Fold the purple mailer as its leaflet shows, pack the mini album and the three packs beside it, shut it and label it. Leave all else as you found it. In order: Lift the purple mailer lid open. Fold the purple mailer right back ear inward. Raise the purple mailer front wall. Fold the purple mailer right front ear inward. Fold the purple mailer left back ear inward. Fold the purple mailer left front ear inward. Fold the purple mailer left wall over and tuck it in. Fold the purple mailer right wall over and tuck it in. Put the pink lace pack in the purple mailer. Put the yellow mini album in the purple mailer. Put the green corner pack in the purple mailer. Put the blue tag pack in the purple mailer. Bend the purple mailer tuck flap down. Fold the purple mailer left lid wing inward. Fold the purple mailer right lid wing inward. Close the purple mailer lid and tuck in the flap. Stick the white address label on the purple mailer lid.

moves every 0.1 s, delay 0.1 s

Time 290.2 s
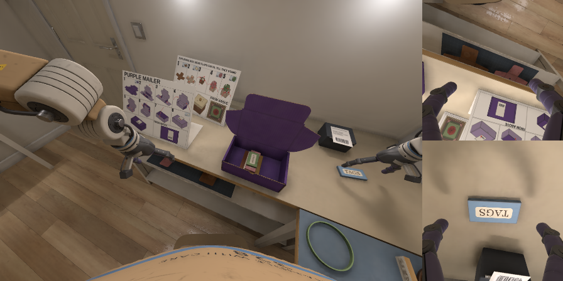C549 R655627321504598520402500520125t500429646i500571647e638538259 L453602315508596526400509500103t500560646i500441647e399512290 E500549

R500523503
R500521502
R499512501
hold
hold
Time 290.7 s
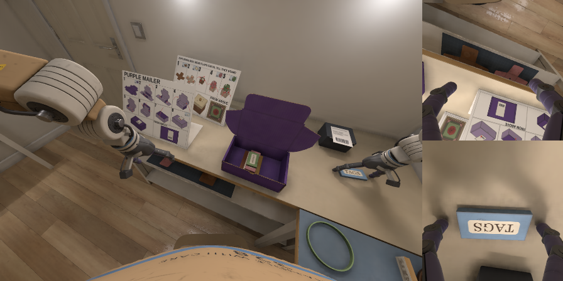C549 R655638322504598520402500520125t500429646i500571647e636542262 L453602315508596526400509500103t500560646i500441647e399512290 E500549

Rt500506500i500494500
R499498499t500512500i500488500
Rt500511500i500488500
Rt500508500i500488500
Rt500506500i500489500
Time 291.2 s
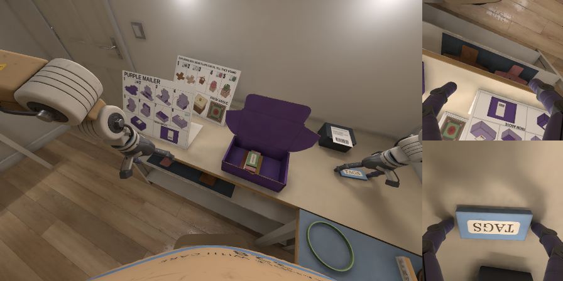C549 R655638323504598520402500520104t500440646i500560646e636542262 L453602315508596526400509500103t500560646i500441647e399512290 E500549

Rt500505500i500494500
Rt500501500i500498500
Rt500500501i500489501
Rt500507502i500479501
Rt500513502i500473500
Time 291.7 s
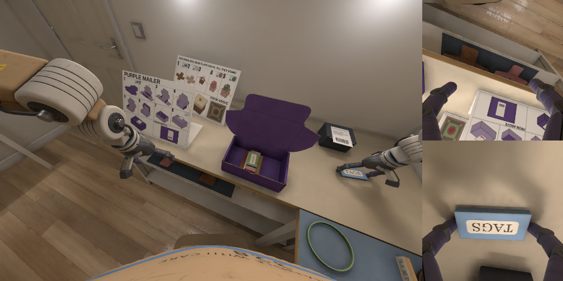C549 R655638323504598520402500520097t500441646i500555646e636541262 L453602315508596526400509500103t500560646i500441647e399512290 E500549

Rt500514502i500476500
Rt500519500i500473498
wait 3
R499486498
R498473497
R491465496
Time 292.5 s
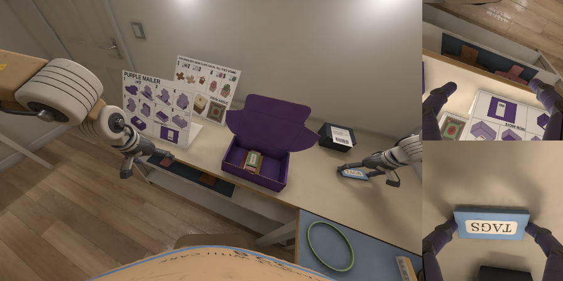C549 R655633322504598520402500520093t500443647i500553647e637539260 L453602315508596526400509500103t500560646i500441647e399512290 E500549

R480466495500501500500
R463473493
R448479492499502500500e501491494
R439481492499502500500e499491501
R436481492500503501500e496491508
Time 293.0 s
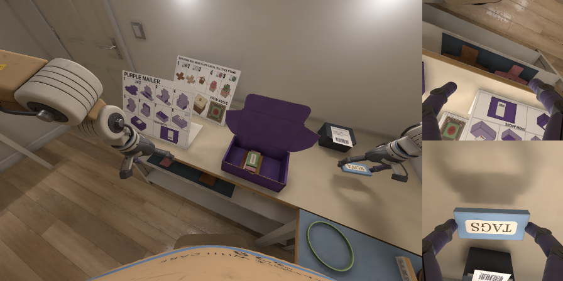C549 R635620319506598520403501523093t500443647i500553647e639534255 L453602315508596526400509500103t500560646i500441647e399512290 E500549

R436482491500503501500
R437483491
R437484492499502501500
R435484494499503501500e478480537
R435486499499503501500e470475543
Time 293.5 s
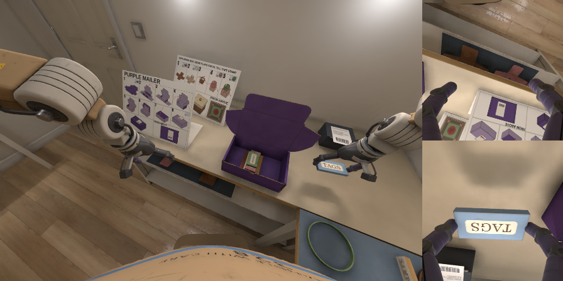C549 R606612316506598521404501527093t500443647i500553647e634528266 L453602315508596526400509500103t500560646i500441647e399512290 E500549

R435488504499504501500e459471547
R436492511499504501500e451476548
R437495517499505500500e445484547
R440498521500505501500e443494541
R440499523500505501500e441497535
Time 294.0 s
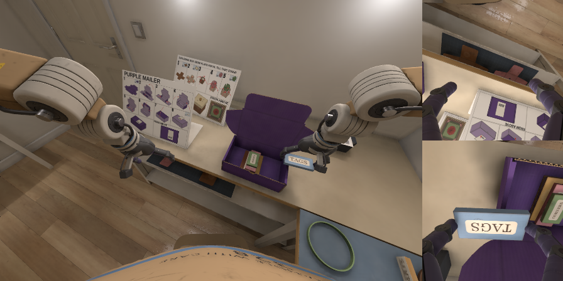C549 R571609322508598519407501536093t500443647i500553647e609518289 L453602315508596526400509500103t500560646i500441647e399512290 E500549

R442499524500504501500e439493527
R443502524501504501500e439497522
R461515518501503500500
R478530511
R494533505
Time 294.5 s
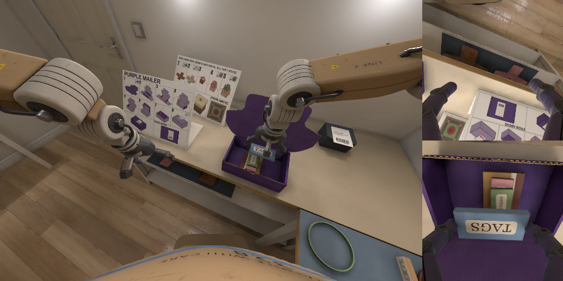C549 R549615333510598518409502541093t500443647i500553647e584521299 L453602315508596526400509500103t500560646i500441647e400512290 E500549

R501529502501500501500
R503522499
R502517499
R501508499
hold
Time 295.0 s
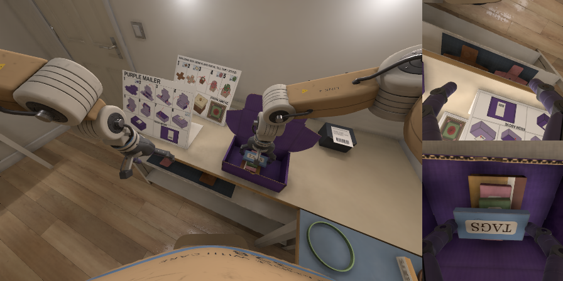C549 R548626333509598518409501541093t500443647i500553647e582529301 L453602315508596526400509500103t500560646i500441647e400512290 E500549

hold
R500499499
hold
Rt500509500i500486500
Rt500501500i500500501
Rt500498500i500502500
Rt500496500i500504500
Rt500490500i500511500
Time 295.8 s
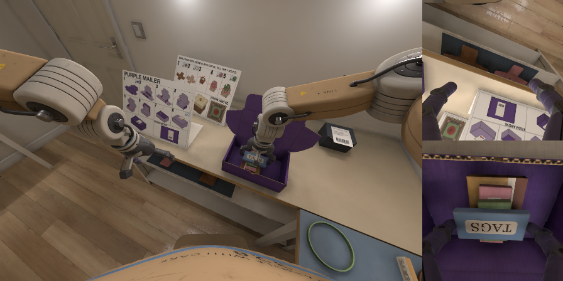C549 R548627334509598519409500541099t500440646i500555647e582529301 L453602315508596526400509500103t500560646i500441647e400512290 E500549

Rt500492500i500511500
Rt500497500i500507500
hold
Rt500502500
hold
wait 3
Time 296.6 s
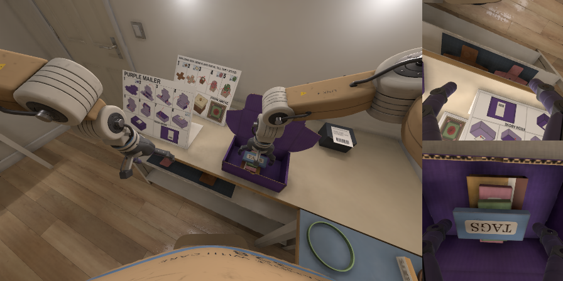C549 R548627334509598519409500541114t500434646i500565647e582529301 L453602315508596526400509500103t500560646i500441647e400512290 E500549

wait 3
R501492498
R500480498
R501466495t500511500i500489500
R503458491
R505458487t500510500i500489500
R506465484t500505500i500489500e508473490
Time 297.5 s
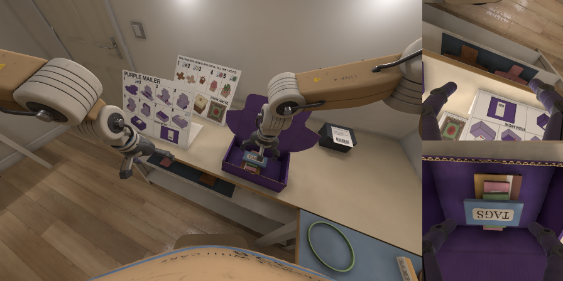C549 R549613331509598519409500541095t500444646i500556647e587519298 L453602315508596526400509500103t500560646i500441647e400512290 E500549

R505475486t500504500i500489500e503476491
R503488492t500505500i500489500e500486495
Rt500507500i500496500
Rt500508500i500496500
Rt500497500i500498500
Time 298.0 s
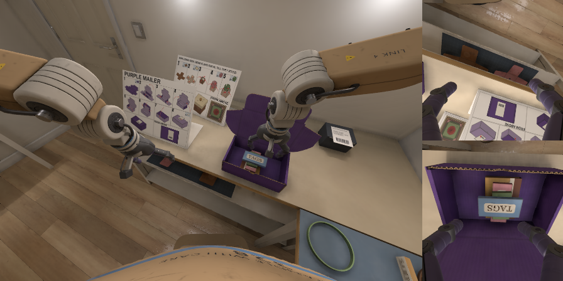C549 R550605327509598519409500541074t500452646i500543647e588512296 L453602315508596526400509500103t500560646i500441647e400512290 E500549

Rt500500499i500491499
Rt500502500i500499500
R502499498t500505500
Rt500505500
hold
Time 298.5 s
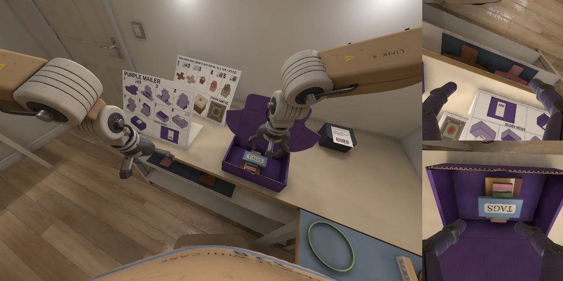C549 R551605327509598519409500541067t500456646i500540647e588512296 L453602315508596526400509500103t500560646i500441647e400512290 E500549

hold
hold
B500500499
B501501492
B502502478
B503503461
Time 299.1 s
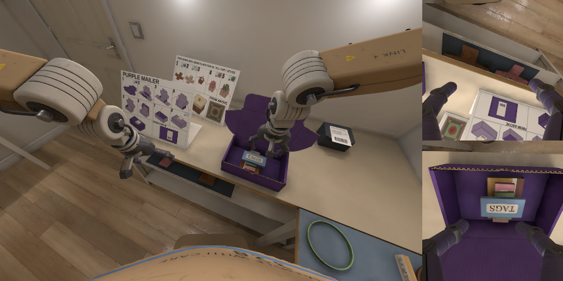C549 R551605327509598519409501541066t500458646i500541647e588512296 L453602315509596526400509500103t500560646i500441647e400512290 E500549

B504503447
B505504437
B505505429
B505505426
B505505430
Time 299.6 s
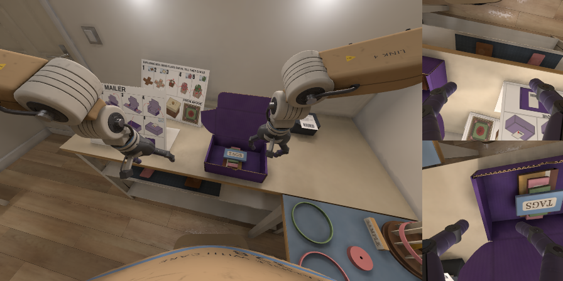C549 R551605327509598519409500541066t500458646i500541647e587512298 L453602315508596526400509500103t500560646i500441647e398512287 E500549

B505505435
B504504446
B503503460
B502501476
hold
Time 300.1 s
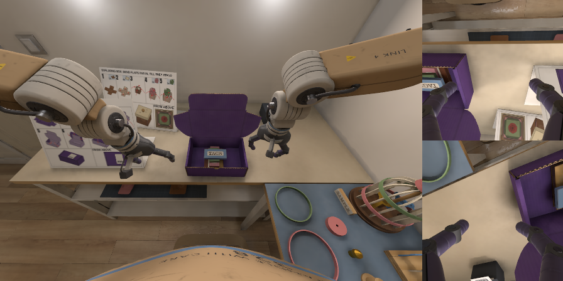C549 R551605327509598519409500541066t500458646i500541647e588512295 L453602315508596526400509500103t500560646i500441647e400512290 E500549

hold
hold
R502495502502490501500t500505500i500495500 L505489508497495497500t500497500i500505500 B500500500
R505491505503480501500t500512500i500488500 L512478518493490493500t500489500i500512500
R508488507504475501500t500512500i500488500 L519467528490485490500i500512500
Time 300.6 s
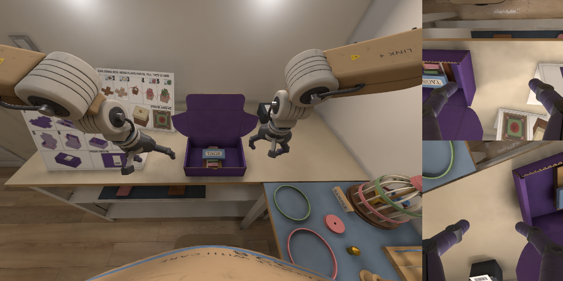C549 R552603328505597522404499528057t500463646i500537647e592511294 L455598318511597522401513492094t500556646i500446647e400511289 E500549

R508487508504473502500t500512500i500488500 L522460534488481488500t500492500i500512500
R508487509504472502500t500502500i500498499 L524456537486479486500t500495500i500512500
R509487509504472502500t500505499i500491498 L525456537486479486500t500496500i500512500
R508487508504471502500t500504500i500495500e524498486 L524456538486479486500t500494500i500512500
R508487508505471502500 L523458536487479486500t500492500i500512500
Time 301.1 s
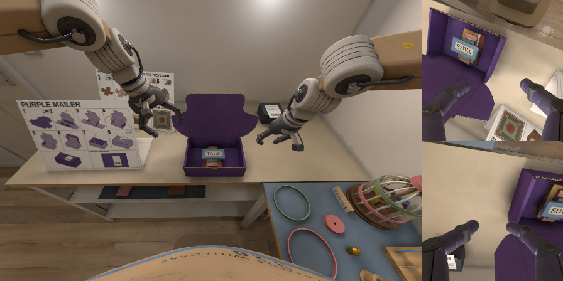C549 R555597333490596527402495479032t500475645i500524646e605510288 L468577337529596505416528453065t500545646i500464647e411507292 E500549

R507487509505471502500t500501501i500500501 L522461534487478486500t500492500i500512500
R507486509505471502500t500506499i500491498 L521464533486478486500t500489500i500512500e560498507
R508486509504471502500t500501500i500499500 L520471530487478486500t500488500i500505500
R508487509504471501500t500506498i500491497 L517477524488479486500t500488500i500504500
R506487509505471501500t500499501i500502501 L513487517487479486500t500497500
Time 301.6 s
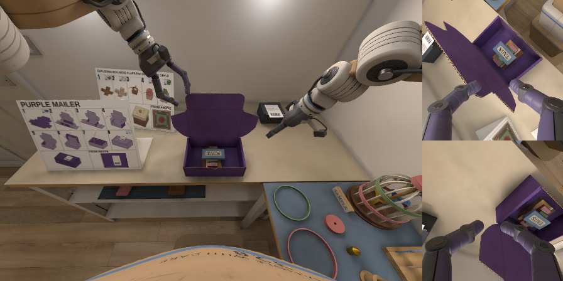C549 R559590339471593524430497429020t500481645i500517645e613510282 L480559354554584497452528417034t500527646i500477647e435507295 E500549

R505487509505472502500 L510495512487479486500t500496499i500510498
R506487509504472502500e497497501 L508502508487478486500t500495500i500501500
R507487509504472501500t500499500e493498505 L508505506487478486500t500493498i500506498
R506486510505471501500i500501500e490501509 L510507504487479487500t500497500i500497501
R506487509505471502500 L513510503487481488500t500499500e510520505
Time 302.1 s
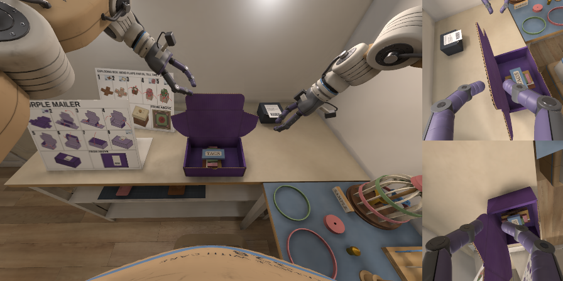C549 R562584344458590513474502403025t500478646i500521647e613510282 L486560359573568503493512401024t500522645i500482646e440517299 E500549

R506488509504473502500 L518515501491488491500e508518504
R504489508504477501500e479500515 L521519499496495496500e505515503
R502492504503485500500 L523520498e503513502
L521517498e500511502
R499499498500499500500 L513510498501499500500e499507501
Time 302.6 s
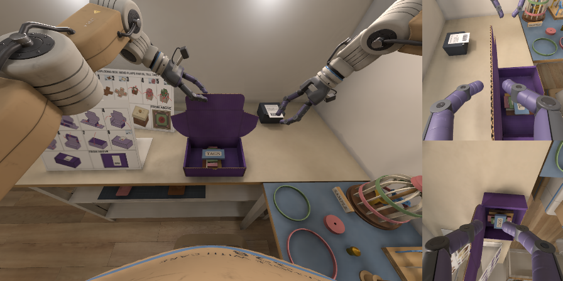C549 R564581347455589505501506400026t500478646i500521647e607509286 L497569360576564504501506400026t500522646i500479647e443524300 E500549

L504503497
hold
hold
hold
hold
R499498498 L498499495
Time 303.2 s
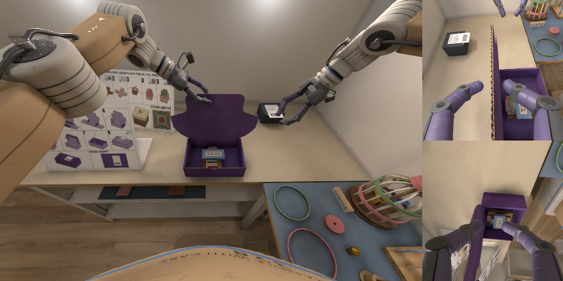C549 R564581347454589504501505400026t500478646i500521647e607509286 L498570361576564505501507400026t500522646i500479647e443525300 E500549

R498498498 L497499494
hold
L498498495
hold
hold
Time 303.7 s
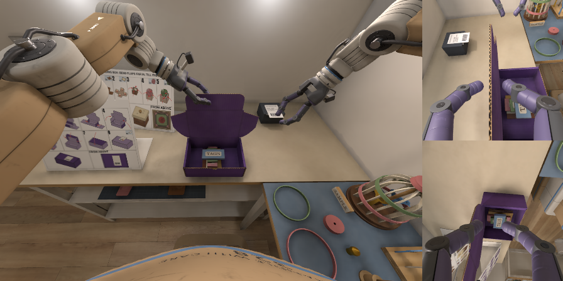C549 R564581347454589504501505400026t500478646i500521647e607509286 L498570360576564505501507400026t500522646i500479647e444525300 E500549

L499499496t500496500i500505500
hold
Lt500496500i500505500
Lt500496500i500505500
Lt500496500i500505500
Lt500496500i500505500
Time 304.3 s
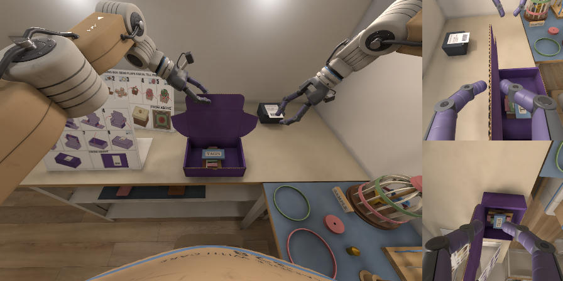C549 R564581347454589504501505400026t500478646i500521647e607509286 L498570360576564505501507400013t500515646i500486647e444525300 E500549

Lt500496500i500505500
Lt500496500i500505500
Lt500496501i500506500
Lt500496501i500505500
Lt500495500
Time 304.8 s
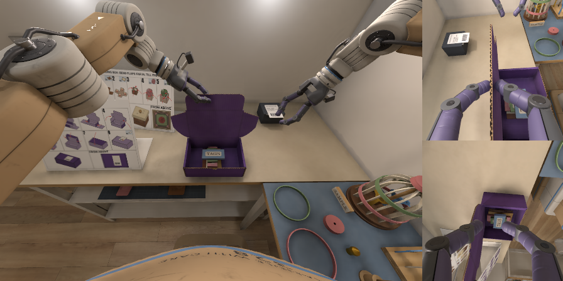C549 R564581347454589504501505400026t500478646i500521647e607509286 L498570360576564505501507400001t500510647i500493647e444525300 E500549

Lt500497498i500506497
Lt500493496i500512494
Lt500490494i500518490
Li500516492
Lt500489495i500516492
Le489502502
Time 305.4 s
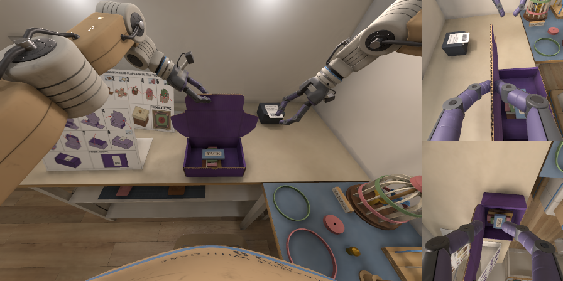C549 R564581347454589504501505400026t500478646i500521647e607509286 L498570360576564505501507400000t500508646i500494646e444525300 E500549

Le480503504
Le475504504
Le476505503
Le477504501
L501502490503501500500e467513503
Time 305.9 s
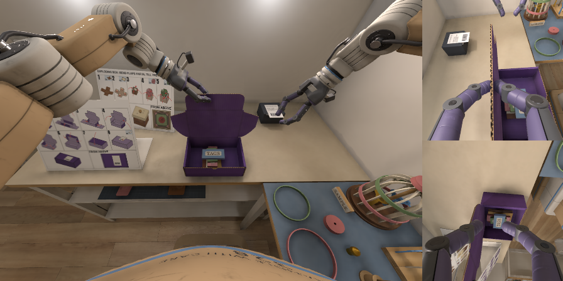C549 R564581347454589504501505400026t500478646i500521647e607509286 L498570360576565505501507400000t500508646i500494646e432526301 E500549

L500502485510501500500e455528502
L498501484516500500500e455540498
L498503484521500500500e462547494
L499505480527500500500e463552488
L499507478532500500500e465552483
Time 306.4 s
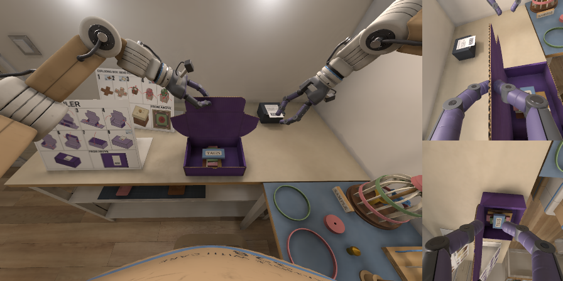C549 R564581347454589504501505400026t500478646i500521647e607509286 L498571353576558529502543410000t500508645i500493647e410546299 E500549

L499511478534501500500e469548479
L499514480535501500500
L499517481536501501500t500492496i500518491
L500520483536501501500
L500522485535501501500t500495498i500521490
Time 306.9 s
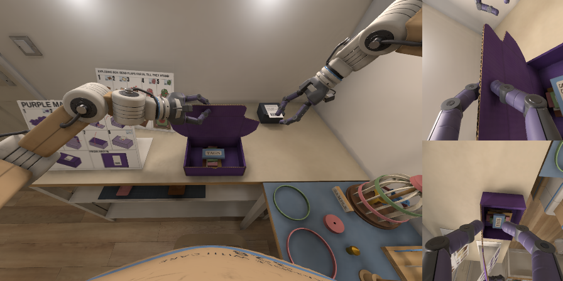C549 R564581347454589504501505400026t500478646i500521647e607509287 L498574346576534555501585447000t500504643i500489648e396570286 E500549

L500523488535500501500t500498500
L500525491536500501500t500496499
L500525494536499501500e507540461
L500526497537499501500e511532469
L499525499537498502500e515525478
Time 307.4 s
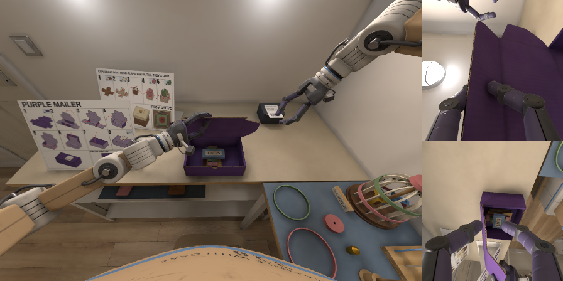C549 R564581348454589504501505400026t500478646i500521647e607510288 L498582342577495564501600506000t500500642i500486649e397591267 E500549

L499525500534498502500
L499521501531499501500
L499518501529500501500t500497498
L500514501524500501500
L500509500513499501500t500495497i500522490
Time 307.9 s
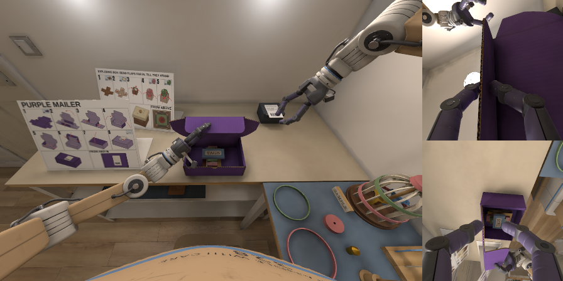C549 R564581348454589504501505400026t500478646i500521647e607509287 L498590342576464554500583556000t500503643i500489649e406597264 E500549

L500505499
Li500521490
hold
L500502498497500501500t500497499i500513495
L499498497488500500500t500499500i500502500
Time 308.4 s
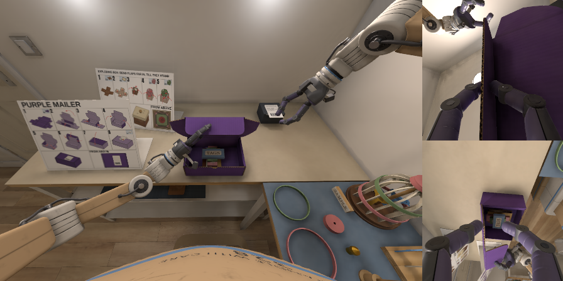C549 R564581347454589504501505400026t500478646i500521647e607509287 L498590342576463554499582558000t500503643i500489649e406598264 E500549

L499493495480501500500t500502500i500498500
L499490494476501500500t500504500i500497499
L499489493474501501500t500509501i500494498
L497487493473501501500t500512502i500494497
L495485493474500500500t500511501i500496496e481483510
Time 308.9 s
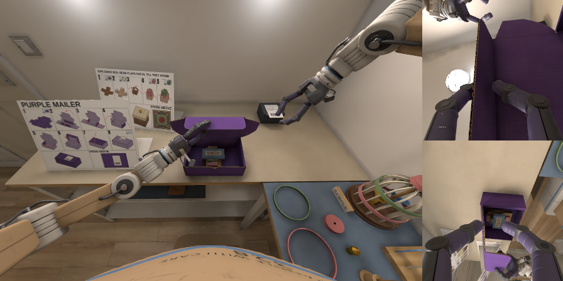C549 R564581347454589504501505400026t500478646i500521647e607509287 L497586340576488564500598519016t500512645i500479648e397594262 E500549

L493484494473500500500t500507501e482478515
L491483493473500500500t500506501
L486480491474501500500i500500499
L482477489474501500500i500501499
L479477490476500500500i500502500
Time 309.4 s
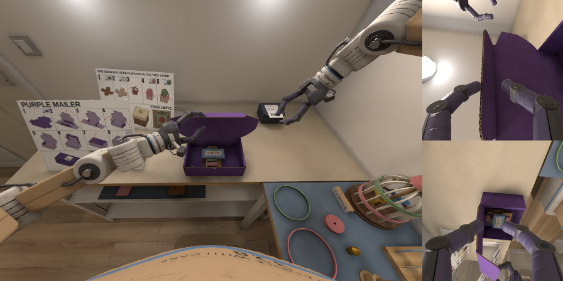C549 R564581347454589504501505400026t500478646i500521647e607509287 L491578336576517562501596473028t500521646i500477645e387580270 E500549

L476480493483502502500i500501501
L471485501496508507500
L466488507507515511500i500501501
L462489511514519513500
L462489512516521513500
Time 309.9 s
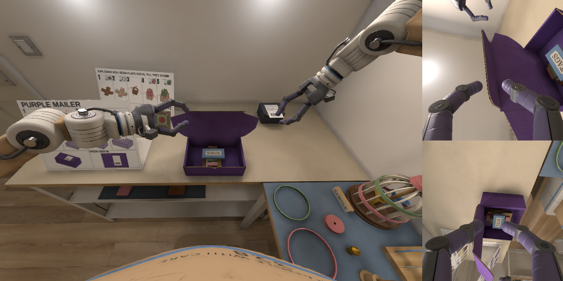C549 R564581347454589504501505400026t500478646i500521647e607509286 L476571337582530549483594471027t500521646i500478646e375562270 E500549

L468491511517522514500
L475494510517522514500
L481497510517522514500
L486499509517521514500
L489500508517521514500
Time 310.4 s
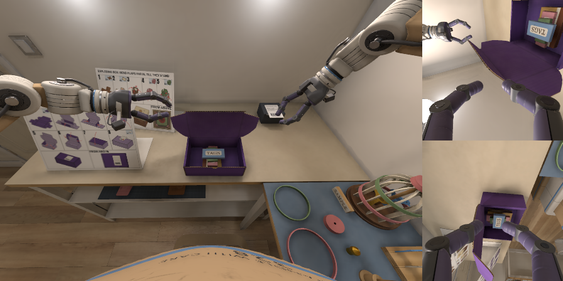C549 R564581347455589504501505400026t500478646i500521647e607509286 L463569342588539527456589512026t500521646i500479646e375551274 E500549

L490501507517521515500
L492502507517520515500
L493502507517521515500
L494502507518521515500
L494502507517520514500
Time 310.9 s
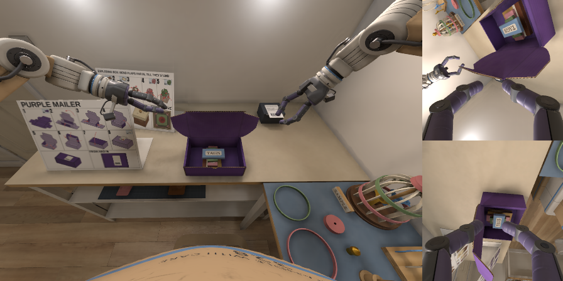C549 R564581347455589504501505400026t500478646i500521647e607509286 L458571346582557508450564558026t500521646i500479646e385537285 E500549

L494503507518521515500
R497499501 L494504506518521515500
R489501508 L495504506518521515500
R480503515 L496506507517520515500
R473505521 L498508508517520515500
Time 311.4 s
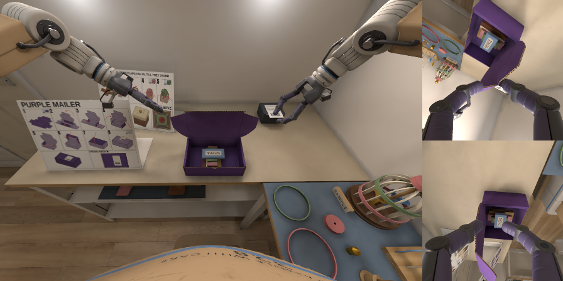C549 R558582352454589504501505400026t500478646i500521647e602510290 L455575351566575500466529589026t500521646i500479646e400522293 E500549

R471508521 L501511508518521515500
R475513514 L505514508518521515500
R481518507501501500500 L509517508516519514500
R487520502 L512521507514516512500
R490518500 L514525505511512509500
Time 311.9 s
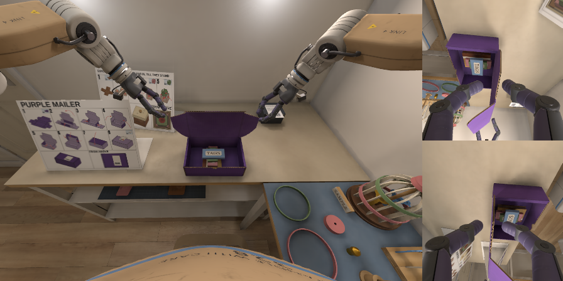C549 R548591358455589504501505400026t500478646i500521647e591517296 L458584356547588504496498600026t500521646i500479646e412517296 E500549

R495509498 L514527502505506504500
L512523500
R500498498 L507512499
hold
L500499497
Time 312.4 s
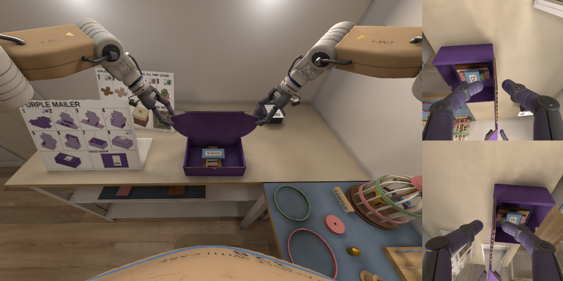C549 R547593358455589504501505400026t500478646i500521647e591518297 L462592357545589504499495600026t500521646i500479646e415522298 E500549

hold
hold
hold
L501499499
R501499498
hold
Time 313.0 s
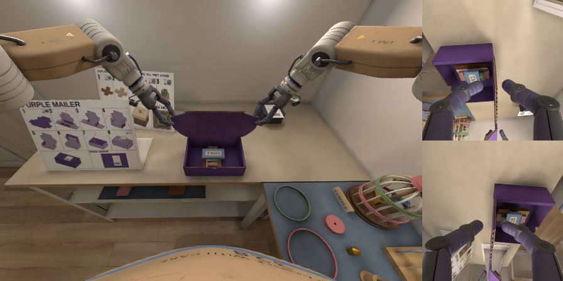C549 R547593358455589505501506400026t500478646i500521647e591518297 L462592357545589505499495600026t500521646i500479646e415522298 E500549

hold
hold
Rt500505500i500495500 Lt500495500i500505500
hold
Rt500505500i500495500 Lt500495500i500505500
Rt500505500i500495500 Lt500495500i500505500
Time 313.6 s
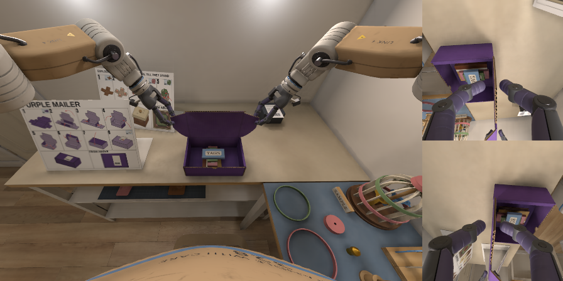C549 R547593358455589505501506400016t500484646i500516647e591518297 L462592357545589505499495600016t500516646i500484647e415522298 E500549

Rt500505500i500495500 Lt500495500i500505500
Rt500505500i500495500 Lt500495500i500505500
Rt500505500i500495500 Lt500495500i500505500
Rt500505500i500495500 Lt500495500i500505500
Rt500505500i500495500 Lt500499500i500505500
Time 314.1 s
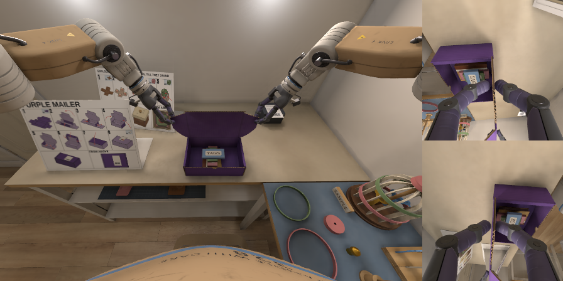C549 R547593358455589505501506400001t500492646i500509647e591518297 L462592357545589505499495600002t500509646i500491647e415522298 E500549

Rt500504500i500494500 Li500505500
Rt500502499i500495498 Lt500497499i500503499
Rt500505497i500491495 Lt500492497i500506497
Rt500508495i500487492 Lt500489495i500510494
Ri500488494 Li500512494
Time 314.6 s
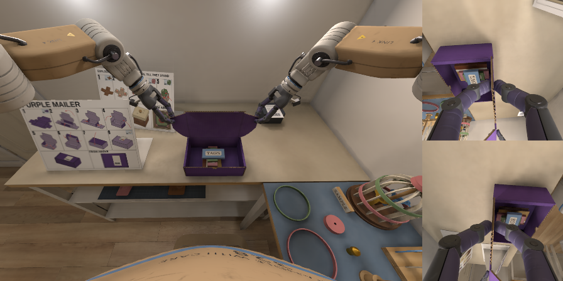C549 R547593358455589505501505400000t500493646i500508646e591518297 L462592357545589505499495600000t500507646i500492646e415522298 E500549

Rt500509496i500487494 Lt500491496
R499499496499503500500 L500499495500496500500
R498499490497512501500 L501500490497487499500e485501496
R497500485494520502500 L503500485494479498500e476504494
R496500482493524503500 L505500482492474497500
R495500482493526503500 L506501482492472496500
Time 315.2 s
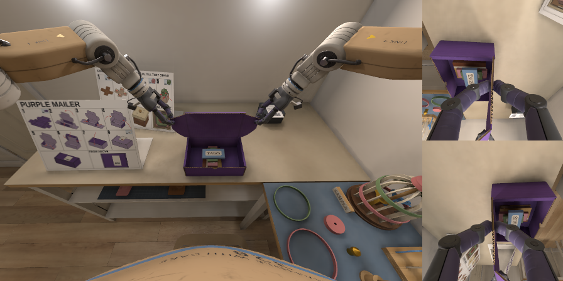C549 R547593354455589510477499403000t500493646i500507646e599519294 L463593353545589510473502596000t500507646i500493646e405523296 E500549

R492500482492526504500 L509501482491471495500
R489500483492526505500 L511501483491472494500
R488501484492526505500 L512501485492472494500
R487501485492526506500 L513502486492472494500
R487501487492527507500e508507497 L514502486492471493500
